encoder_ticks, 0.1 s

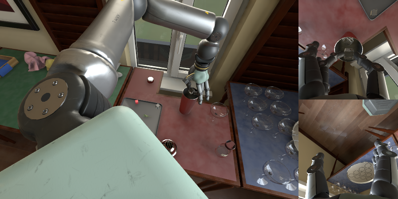R joints -10 122 0 102 -70 29 20, 424 -541 1082, 0 0 -100, 0 100 0, 126, tips 0 -75 145, 23 74 147, 0 74 147, -23 74 147. L joints 104 44 -116 94 -73 9 44, 557 287 940, 0 0 -100, 9 100 0, 22, tips 0 22 144, 23 -79 145, 0 -18 146, -23 -81 144. Torso joints 760. Base. Head 52 53. Camera 100 57 1478, 37 47 -80, 79 -62 0
1930,3442,2043,3211,1248,2372,2278,126,0,-75,145,23,74,147,0,74,147,-23,74,147,3231,2543,726,3114,1220,2152,2549,22,0,22,144,23,-79,145,0,-18,146,-23,-81,144,760,0,0,2048,2638,2654

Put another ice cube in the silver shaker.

1930,3442,2043,3211,1248,2372,2278,126,0,-75,145,23,74,147,0,74,147,-23,74,147,3236,2545,728,3116,1214,2155,2549,24,0,23,144,23,-79,145,0,-18,146,-23,-81,144,760,0,0,2048,2638,2654
